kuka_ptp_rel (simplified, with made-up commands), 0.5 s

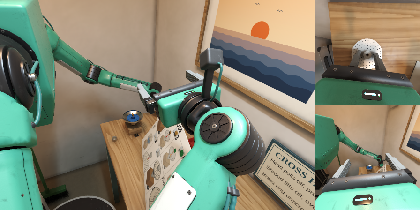R joints 0 49 24 128 135 -74 124, 387 -272 1395, 9 99 -7, 98 -8 17, 110. L joints 35 26 -52 75 33 -62 -154, 678 201 890, 37 -7 -93, -20 -98 0, 41. Torso joints 877. Base. Camera 204 -585 1571, 39 74 -55, 90 -43 5

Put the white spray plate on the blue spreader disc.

L: PTP_REL {A1 -0.21, A2 -0.42, A3 -0.27, A4 -1.23, A5 -0.34, A6 1.16, A7 -0.15}
L: GRIP(34.7)
